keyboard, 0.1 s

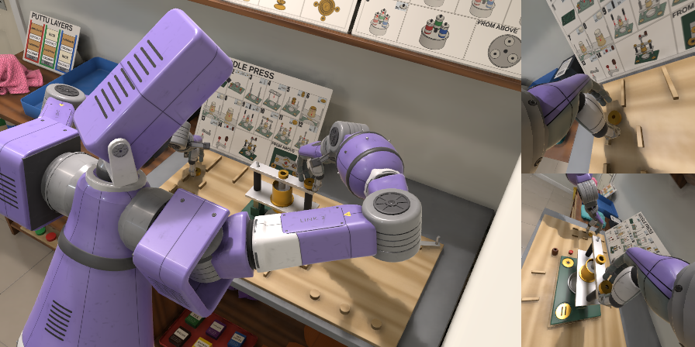R 125 869 982, 0 100 0, -48 0 88, 31, tips 15 24 125, 24 70 125, 6 70 125, -10 40 66. L -191 1051 1260, 0 100 0, -13 0 -99, 54, tips 15 -12 125, 23 -81 126, 7 -81 126, -10 -41 66. Base. Camera 1100, 0 65 76, 100 -1 0

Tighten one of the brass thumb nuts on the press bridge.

R> x2 thumb 0 3 0 index 0 -3 0 middle 0 -3 0 L> x1
